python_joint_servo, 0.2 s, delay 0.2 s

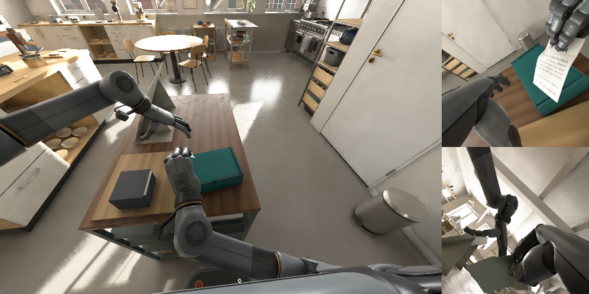R joints 6 11 -67 118 -79 -62 61, 429 91 1060, 89 3 -45, 44 24 87, 0, tips 17 42 123, 24 55 124, 6 53 124, -13 50 120. L joints 68 68 -63 84 -68 70 129, 563 164 1023, -4 14 -99, -22 96 15, 96, tips 17 37 106, 32 -130 106, 6 -131 107, -21 -131 104. Torso joints 658. Base. Camera 130 -7 1413, 69 -6 -72, -9 -100 0
right.servo_j([0.112, 0.189, -1.170, 2.059, -1.384, -1.073, 1.059])
right.gripper.move(0.000)
right.move_thumb(0.017, 0.042, 0.123)
right.move_index(0.024, 0.055, 0.124)
right.move_middle(0.006, 0.053, 0.124)
right.move_ring(-0.013, 0.050, 0.120)
left.servo_j([1.187, 1.186, -1.108, 1.470, -1.180, 1.226, 2.253])
left.gripper.move(0.096)
left.move_thumb(0.017, 0.037, 0.106)
left.move_index(0.032, -0.130, 0.106)
left.move_middle(0.006, -0.131, 0.107)
left.move_ring(-0.021, -0.131, 0.104)
torso.move(0.658)
base.move(0.000, 0.000, 0.000)

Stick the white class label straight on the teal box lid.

right.servo_j([0.111, 0.270, -1.125, 1.957, -1.644, -1.211, 1.347])
right.move_thumb(0.018, 0.048, 0.121)
right.move_index(0.024, 0.049, 0.122)
right.move_middle(0.006, 0.049, 0.122)
right.move_ring(-0.013, 0.049, 0.120)
left.move_index(0.032, -0.130, 0.107)
left.move_middle(0.006, -0.130, 0.108)
left.move_ring(-0.020, -0.131, 0.104)
